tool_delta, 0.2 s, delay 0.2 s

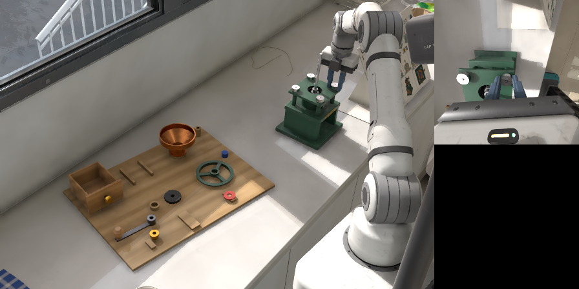R 403 1051 1591, -2 100 -1, 85 1 -53, 25. Base. Camera 1233, 1 64 77, 100 -2 0

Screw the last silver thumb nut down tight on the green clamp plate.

R501500500500500605475 B500500500
